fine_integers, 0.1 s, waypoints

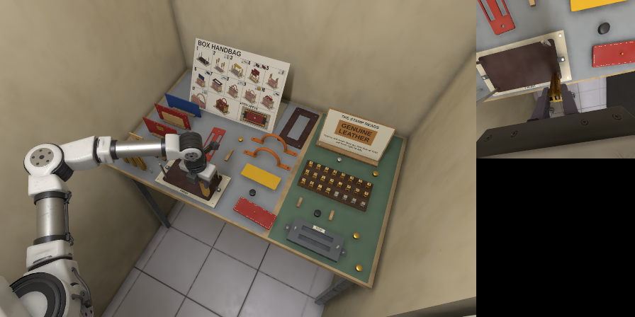R 722 77 121, 1 0 -100, 22 -98 0, 21. Base. Camera 451 -348 1007, 40 37 -84, 63 -78 -4
72160,7712,12068,31217,3399,111,2137,0,0,0

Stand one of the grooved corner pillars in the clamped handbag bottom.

72158,7827,11383,31246,3408,131,0,-1,2,1
